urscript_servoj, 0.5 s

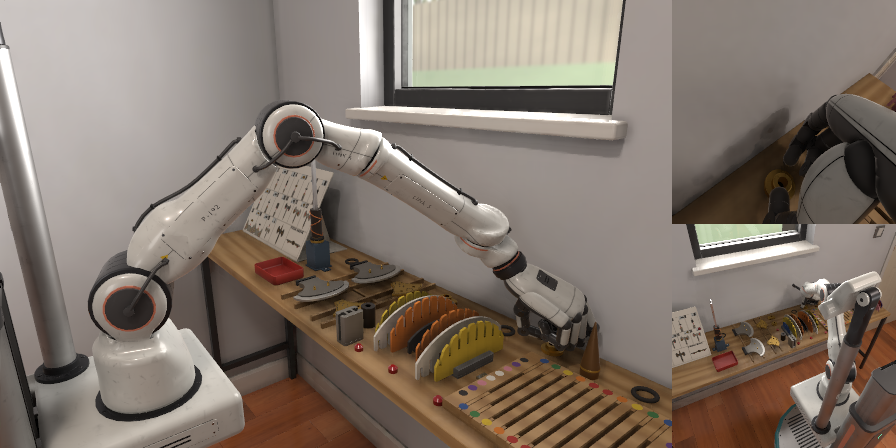R joints 18 42 83 -54 31 80, 784 -278 19, 21 9 -97, 43 -90 1, 17, tips 24 40 155, 25 93 157, 9 62 106, -14 57 94, -30 56 85. Torso joints 369. Base. Camera -50 -785 555, 51 81 -29, 84 -55 -4
servoj([0.3078, 0.7368, 1.4541, -0.9409, 0.5390, 1.4021])
rq_move(224)
set_thumb([0.024, 0.040, 0.155])
set_index([0.025, 0.093, 0.157])
set_middle([0.009, 0.062, 0.106])
set_ring([-0.014, 0.057, 0.094])
set_little([-0.030, 0.056, 0.085])
set_torso([0.369])
set_base([0.000, 0.000, 0.0000])

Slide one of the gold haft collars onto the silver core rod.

servoj([0.3085, 0.7514, 1.4581, -0.9666, 0.5219, 1.4414])
rq_move(226)
set_thumb([0.024, 0.042, 0.155])
set_index([0.024, 0.093, 0.157])
set_little([-0.030, 0.056, 0.084])
set_base([0.000, 0.000, 0.0003])
